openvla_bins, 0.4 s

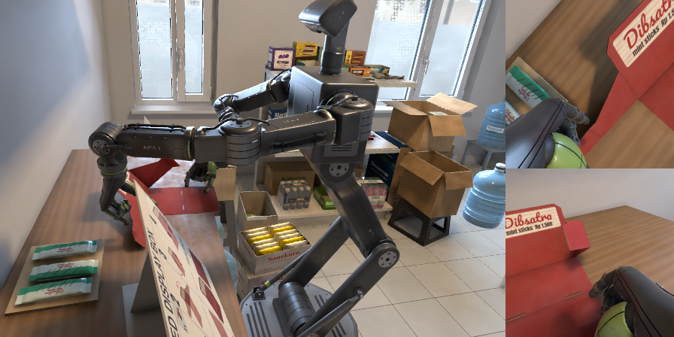R -190 62 1228, -34 92 -22, -89 -24 38, 41, tips 16 8 124, 15 85 125, 6 43 74, -10 40 66, -22 40 59. L -297 114 938, 57 68 46, 82 -50 -28, 57, tips 15 3 125, 15 -96 127, 6 -44 73, -10 -40 65, -21 -39 59. Base. Camera 597, 7 -91 -42

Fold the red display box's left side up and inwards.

128 128 128 128 128 128 101 129 128 128 128 128 128 128 128 128 128 128 128 128 128 128 149 140 139 130 127 131 127 128 125 128 128 131 128 128 128 128 128 128 128 128 128 128 128 128 128
